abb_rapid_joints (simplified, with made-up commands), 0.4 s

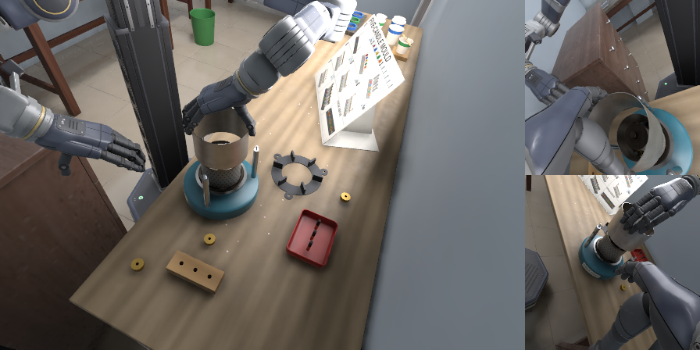R joints 80 79 -84 108 109 -74 -50, 385 -241 191, 0 0 -100, 26 97 0, 96, tips 15 -20 119, 21 114 120, 4 114 121, -13 115 117, -28 112 97. L joints 19 87 -80 74 120 -90 -75, 427 -4 227, 0 0 -100, 68 74 0, 96, tips 16 22 117, 22 -114 119, 4 -111 123, -12 -107 121, -28 -103 103. Torso joints 587. Base. Camera 847 -221 649, -48 41 -77, 55 83 10
T_ROB_R: MoveAbsJ [80.0,79.1,-83.8,107.7,109.5,-74.4,-50.2], v10, fine, tool0;
T_ROB_R: g_MoveTo 96.0;
T_ROB_R: Set_thumb [15.0,-20.3,118.6];
T_ROB_R: Set_index [21.3,113.7,119.9];
T_ROB_R: Set_middle [3.6,113.9,121.0];
T_ROB_R: Set_ring [-12.9,114.6,116.8];
T_ROB_R: Set_little [-28.3,111.8,97.0];
T_ROB_L: MoveAbsJ [18.7,86.9,-79.9,74.2,120.2,-89.6,-75.0], v10, fine, tool0;
T_ROB_L: g_MoveTo 96.0;
T_ROB_L: Set_thumb [16.5,22.3,117.3];
T_ROB_L: Set_index [21.6,-113.8,119.4];
T_ROB_L: Set_middle [4.3,-111.5,123.4];
T_ROB_L: Set_ring [-12.3,-106.7,121.4];
T_ROB_L: Set_little [-27.9,-102.7,103.2];
Set_torso [587.0];
Set_base [0.0,0.0,0.0];

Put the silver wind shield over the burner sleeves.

T_ROB_R: MoveAbsJ [80.0,79.1,-83.9,107.8,109.4,-74.2,-50.0], v10, fine, tool0;
T_ROB_R: Set_thumb [15.4,-20.4,119.1];
T_ROB_R: Set_index [21.2,113.7,119.9];
T_ROB_R: Set_middle [3.6,113.9,120.9];
T_ROB_R: Set_ring [-12.8,114.7,116.7];
T_ROB_R: Set_little [-27.6,111.5,96.8];
T_ROB_L: MoveAbsJ [19.0,85.8,-80.3,74.5,119.3,-89.1,-75.5], v30, fine, tool0;
T_ROB_L: Set_thumb [12.2,14.8,119.4];
T_ROB_L: Set_index [20.5,-97.8,124.4];
T_ROB_L: Set_middle [5.1,-97.5,125.4];
T_ROB_L: Set_ring [-11.6,-102.0,122.5];
T_ROB_L: Set_little [-28.1,-103.8,102.7];
Set_base [-0.2,0.0,0.0];
